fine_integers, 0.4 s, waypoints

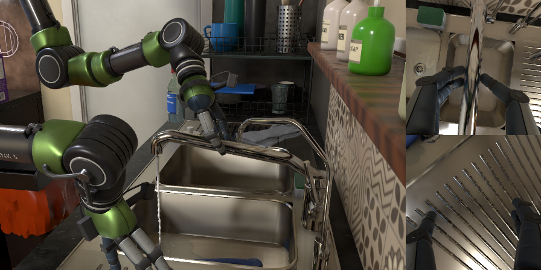R 558 -231 42, 33 7 -94, 79 -56 24, 126, tips 0 -75 146, 12 74 147, -12 74 147. L 650 41 177, 41 4 -91, 5 -100 -2, 25, tips 0 20 145, 12 -22 146, -12 -22 146. Camera 755 -736 441, -17 94 -30, 98 18 0
55802,-23071,4162,26453,14202,5094,12610,0,-7483,14560,1151,7361,14675,-1151,7361,14675,65019,4125,17709,-30369,-675,-6587,2453,0,1960,14490,1152,-2219,14637,-1151,-2185,14579

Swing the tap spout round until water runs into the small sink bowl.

55788,-23053,4181,26442,14199,5107,12610,0,-7483,14560,1152,7360,14675,-1151,7360,14675,59676,4860,23884,-30381,-638,-6578,6312,0,4249,14488,1152,-4236,14633,-1151,-4359,14581
